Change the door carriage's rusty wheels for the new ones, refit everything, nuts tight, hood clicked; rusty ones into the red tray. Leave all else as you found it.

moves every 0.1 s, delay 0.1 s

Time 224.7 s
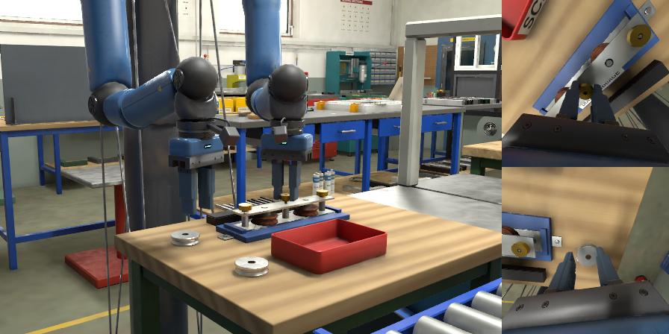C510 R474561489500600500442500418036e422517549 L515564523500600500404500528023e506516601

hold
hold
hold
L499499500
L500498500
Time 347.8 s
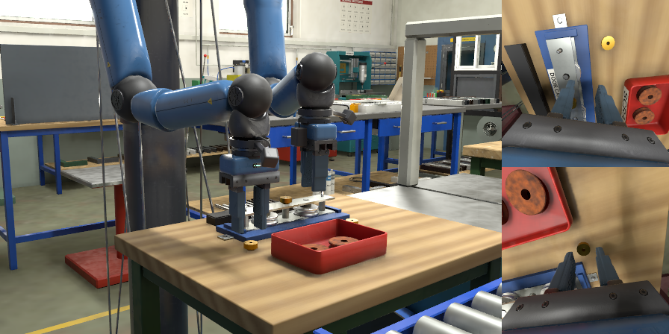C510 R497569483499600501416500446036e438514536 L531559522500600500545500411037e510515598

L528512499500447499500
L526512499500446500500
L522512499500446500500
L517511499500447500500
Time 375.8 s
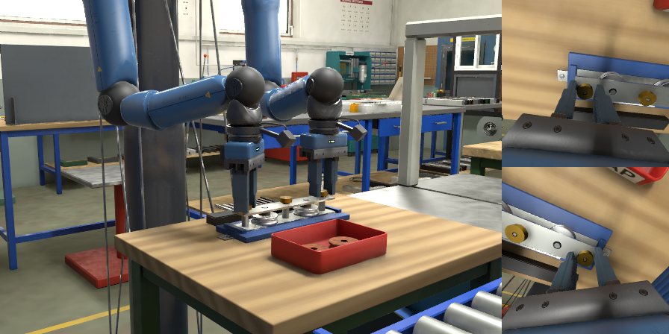C510 R495565507500600500467500405032e427517548 L536565539500600500417500444031e507517612

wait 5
R501499500
hold
R500500501
hold
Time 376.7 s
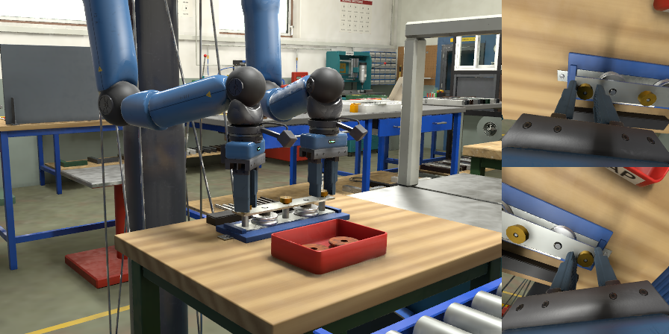C510 R495565507500600500468500405032e427517548 L536565539500600500418500443031e507517612

R500500500500487500500 L500500500500488500500
R500500500500466500500 L500500500500466500500
R500499500500452500500 L500499500500451500500
R500499500500447500500 L500499500500447500500
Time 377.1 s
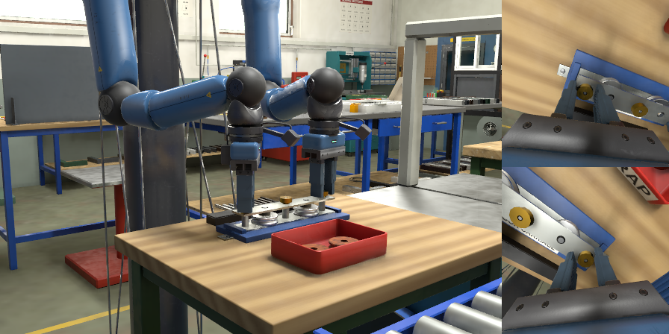C510 R495565507500600500501500400032e427517548 L536565539500600500442500419031e507517612

R500500500500446500500 L500500500500447500500
R499500500500446500500 L500500500500447500500
R499500500500447500500 L499500500500446500500
R500500500500447500500 L499499500500446500500
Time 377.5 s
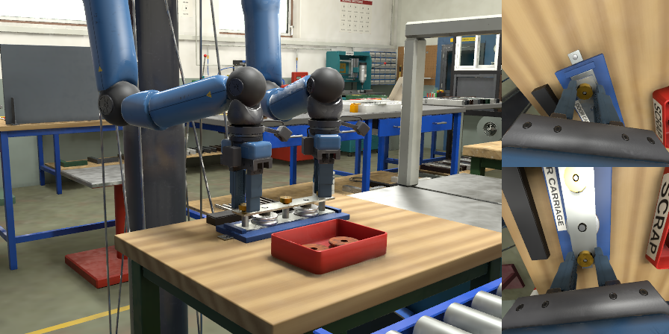C510 R495565507500600500575500433032e427517548 L536565539500600500520500402031e507517612

R500500500500446500500 L500499501500447500500
R500499500500446500500 L500500501500447500500
R500499500500447500500 L500500500500446500500
R500500500501447500500 L500500500500446500500
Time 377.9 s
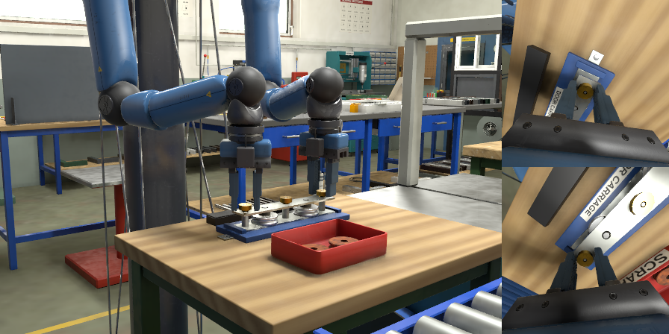C510 R495565507500600500600500510032e427517548 L536565539500600500585500448031e507517612

R499500500501447500500 L500500500500447500500
R500500500500446500500 L500500500500447500500
R500500500500446500500 L500499500500447500500
R500500500500447500500 L500499500500447500500
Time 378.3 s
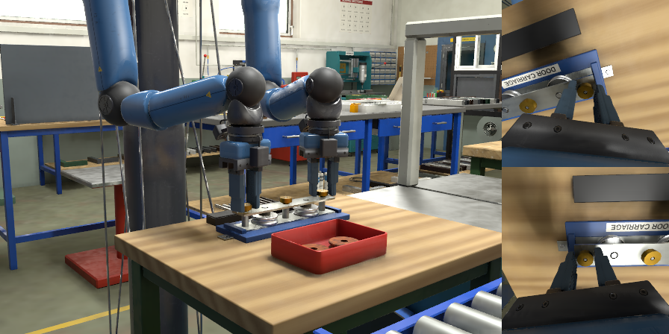C510 R495565507500600500560500580032e427517548 L536565539501600500596499527031e507517612

R500499500500447500500 L500499500500446500500
R500499500500447500500 L500500500500446500500
R500500500500447500500 L500500500500447500500
R500500500500447500500 L500500500500447500500
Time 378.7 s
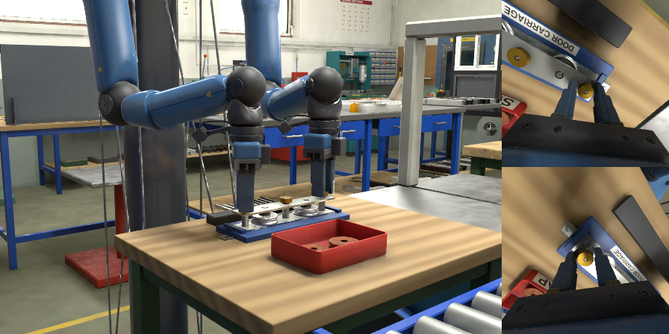C510 R495565507500600500483500599032e427517548 L536565539501600500545499589031e507517612

R500500500500457500481 L500499500500457500482
R500500500500476500500 L500499500500476500500
R500500501500491500500 L500500500499491500500
L500500499499498500500
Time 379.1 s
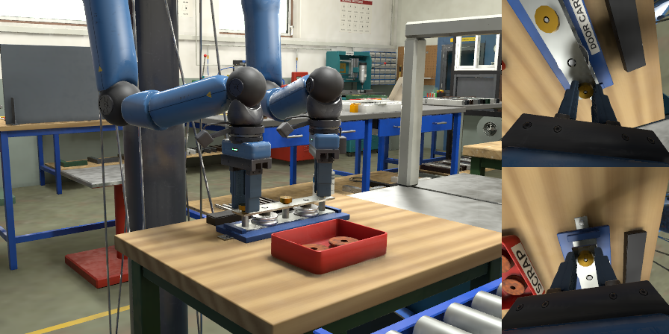C510 R495565507500600500436500577032e427517548 L536565539500600501494499600025e507517612

R499500500500512500500 L500500500500512500500
R499500500500534500500 L500500500500534500500
R499500500500549500500 L500500500500549500500
R499500500500553500500 L500500500500553500500
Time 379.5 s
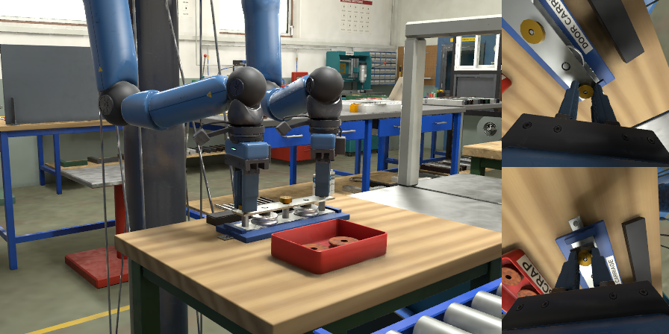C510 R495565507500600500465500594023e427517548 L536565539500600500528500596024e507517612

R499499500500554500500 L500500500500553500500
R499499500500554500500 L500500500500554500500
R499499500500554500500 L500500500500554500500
R499499500500554500500 L500500500500553500500
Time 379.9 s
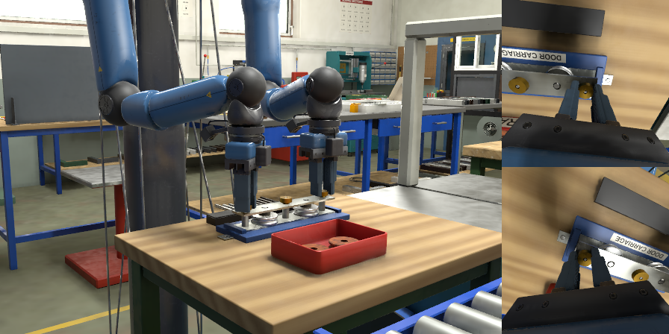C510 R495565507500600500545500590023e427517548 L536565539500600500590500545024e507517612

R499499501500554500500 L500500500500553500500
R499499501500554500500 L500500500500554500500
R499499501500554500500 L500500500500554500500
R499499501500554500500 L500500500500554500500
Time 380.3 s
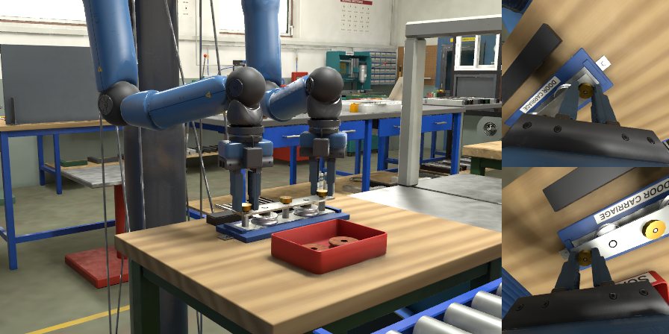C510 R495565507500600500596500528023e427517548 L536565539500600500594500465024e507517612

R500499501500554500500 L500500500500553500500
R500499501500555501500 L500500500500553500500
R500499501500555500500 L501500500500554500500
R500499500500556500500 L501500500499555500500
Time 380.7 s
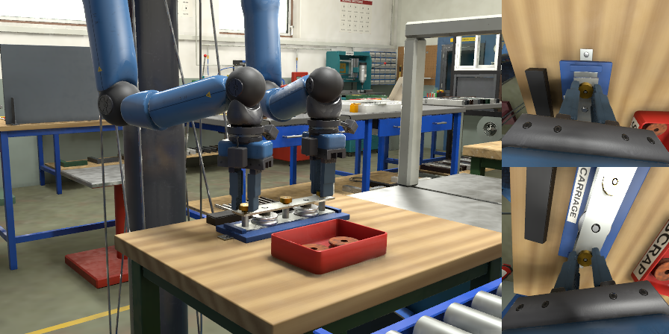C510 R495565507500600500586500450025e427517548 L536565539500600500539500408023e507517612

R500499500500543500500 L500500500499544500500
R500500500500521500500 L500500499500522500500
hold
hold
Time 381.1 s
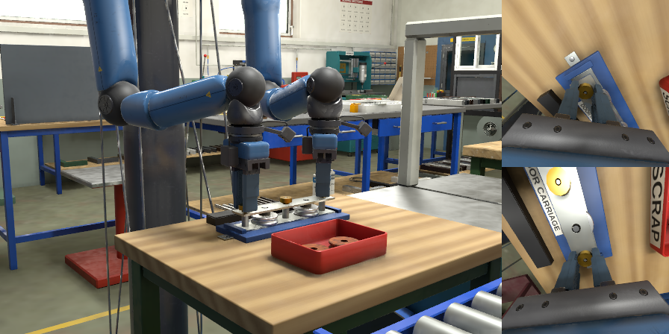C510 R495565507500600500552500414024e427517548 L536565539500600500491500400025e507517612

R500500500500519500500 L500499500500520500500
R500500500500535500500 L500499500500536500500
R499500500500526500500 L500500500500526500500
R499500500500511500500
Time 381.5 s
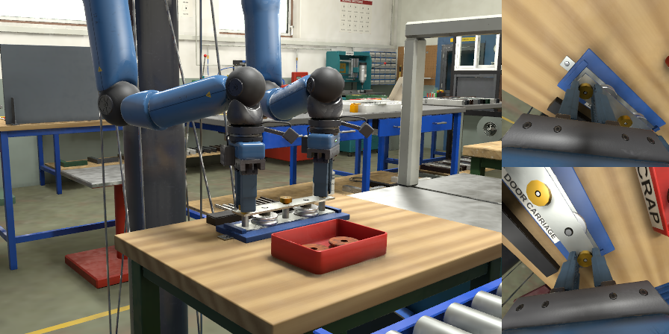C510 R495565507500600500524500403025e427517548 L536565539500600500460500408024e507517612

L499500500
hold
R500500500500501501510 L499500500500501500510
R500500500500501501509
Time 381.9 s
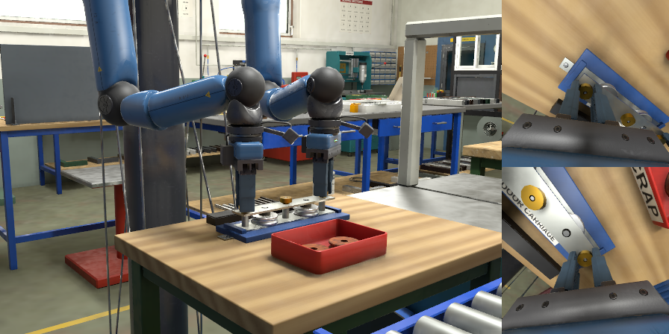C510 R495565507500600500520500402025e427517548 L536565539500600500458500409023e507517612

R500500500500501500500
hold
hold
hold
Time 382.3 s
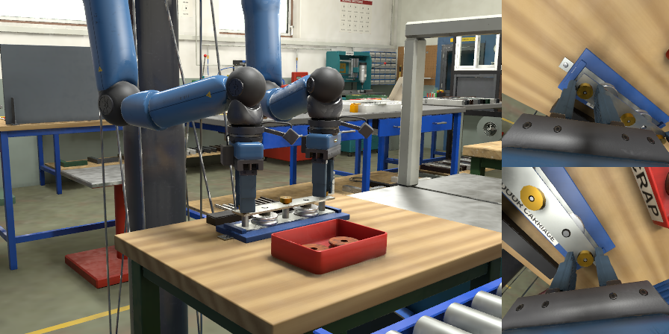C510 R495565507500600500520500402034e427517548 L536565539500600500457500410033e507517612

R500499500 L500499500
R500497500 L500497500
R500494500 L500495500
R500491500 L500491500
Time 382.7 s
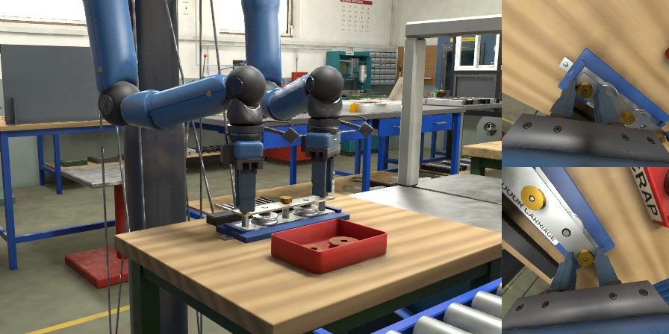C510 R495565507500600500519500402034e427517548 L536564539500600500457500410033e507517612

R501489503500499500500 L502489501500498500500
R506489516500495500500 L512489507500486500500
R511490530500490500516 L524489515500474500540
R515495541500488500500 L533492521500469500540
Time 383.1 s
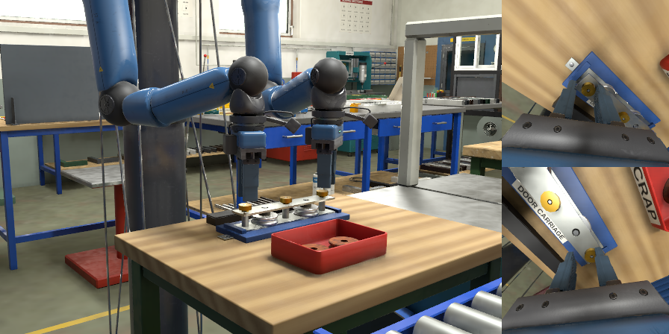C510 R497560512500600500525500403034e428517548 L540560541500600500471500404033e507517612

R518501548500488500500 L537497524500468500540
R518505550500489500500 L536500523500468500540
R518508549501489500500 L532502520500468500538
R517511545501488500500 L523506514501468500500
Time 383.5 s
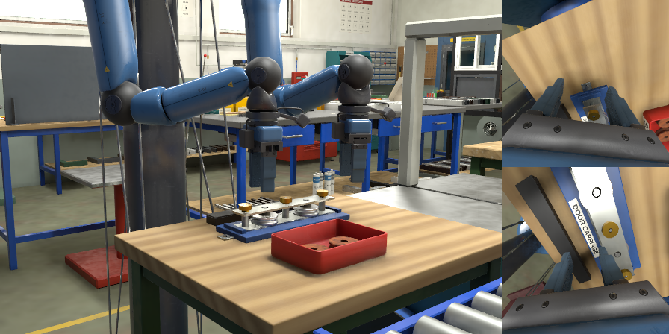C510 R504561533500600499542499409050e428517551 L555559551499600499520499402078e508517613

R515513540501488500500 L515508509501470499500
R511514530501488500500 L507505504500482499500
R506513519500489500500
R503508508500494499500
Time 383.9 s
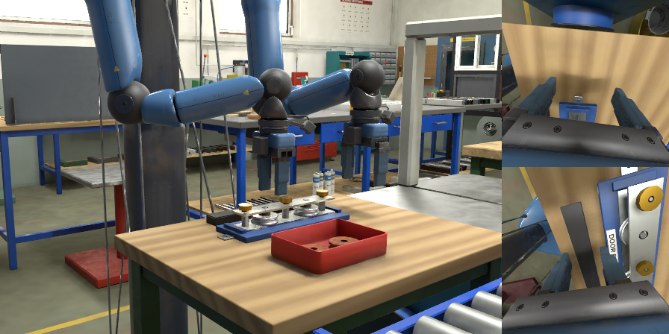C510 R510567548499600500558500419050e431517552 L561561554500600499553500415094e509517613

R501503502501498499500 L500499500
hold
hold
R486506489
